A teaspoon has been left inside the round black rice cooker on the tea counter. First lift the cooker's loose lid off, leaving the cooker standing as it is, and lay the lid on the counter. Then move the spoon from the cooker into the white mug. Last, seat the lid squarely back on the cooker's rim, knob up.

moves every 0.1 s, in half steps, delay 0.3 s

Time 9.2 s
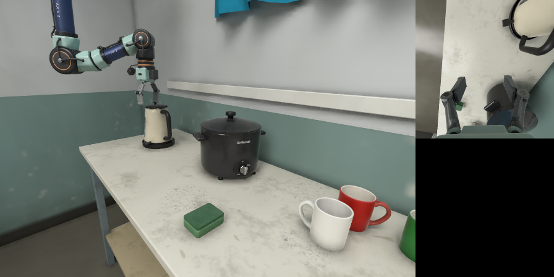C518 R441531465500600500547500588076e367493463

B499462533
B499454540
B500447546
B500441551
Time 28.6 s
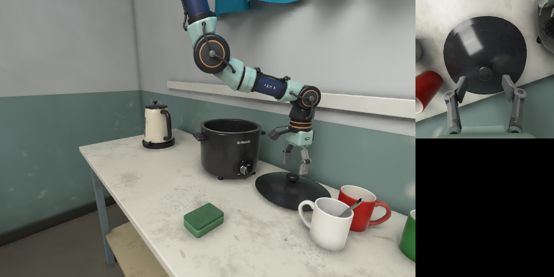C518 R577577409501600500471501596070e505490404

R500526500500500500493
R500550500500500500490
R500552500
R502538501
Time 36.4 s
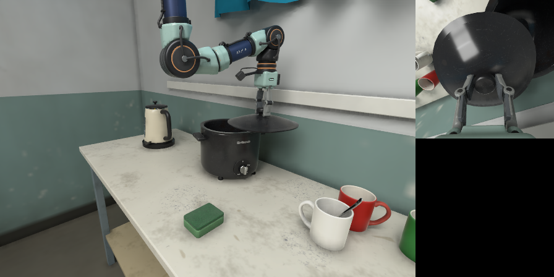C518 R549534433500600499472501596043e482493403

R427510563
R438516553
R461512534
R486504514
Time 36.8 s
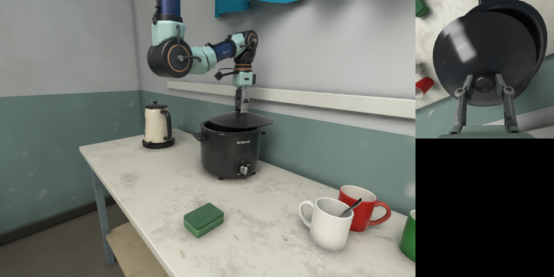C518 R532534448500600499472501596043e477493399

hold
hold
R500508500
R498518499
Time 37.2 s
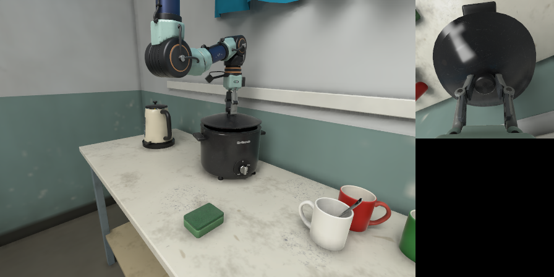C518 R526537454500600500471500596043e476493397

R496518499
R497512501
R499508502
R502506501
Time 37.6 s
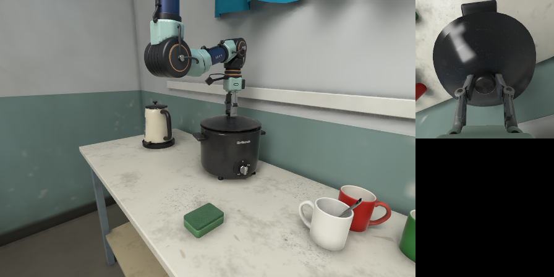C518 R525540453500600500471500596043e476493397

hold
hold
R500504500500500500527
hold
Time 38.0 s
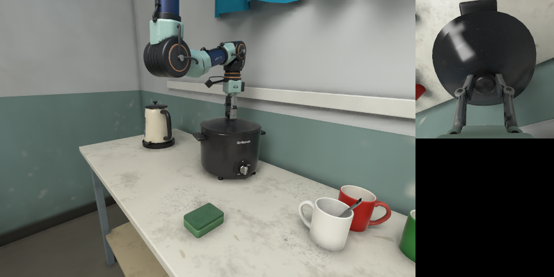C518 R525541454500600500471500596043e475493396

hold
hold
hold
hold
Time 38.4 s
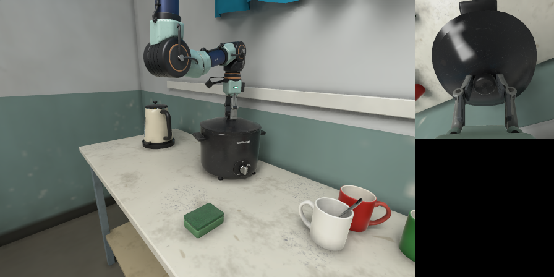C518 R525542454500600500471500596053e475493396

R498494499501500498500
R497462497504500495500
R495428491509500493506
R486410481516500487500
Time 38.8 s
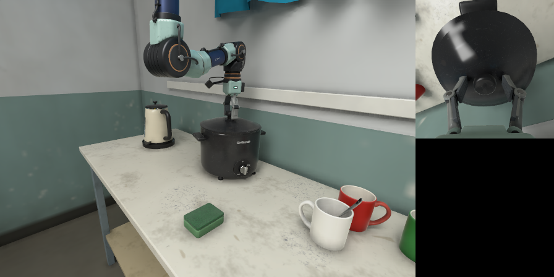C518 R525542454500600500471500596070e475493396

R473412470520500482509
R466416461523500481500
R466420461523500481500
R479452477513500488500
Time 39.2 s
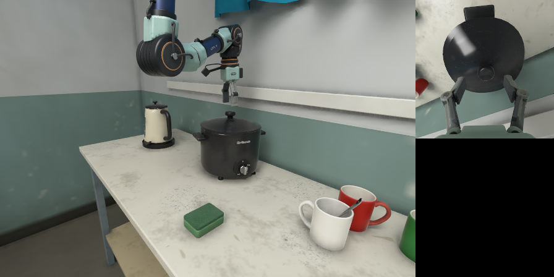C518 R523527451507599508471494596077e472492392

R492482493
hold
R500500500500500500500
hold
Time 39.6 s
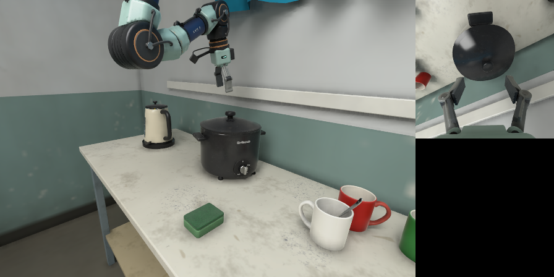C518 R517514445518596520470486594080e461488380

hold
hold
hold
hold
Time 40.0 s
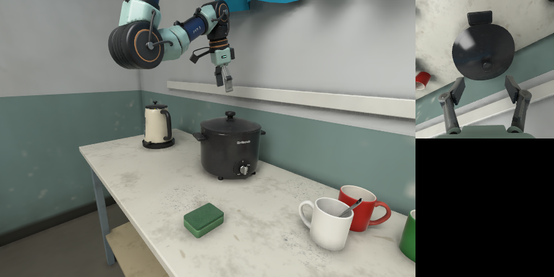C518 R518514445518596521470486594080e461488379

hold
hold
hold
hold
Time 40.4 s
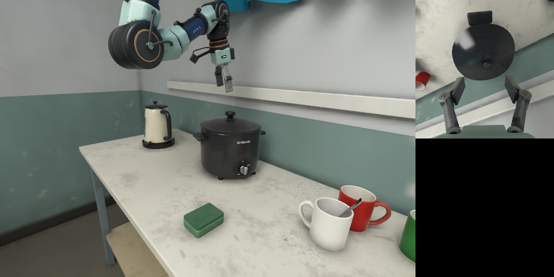C518 R518514445518596520470486594080e461488379

done
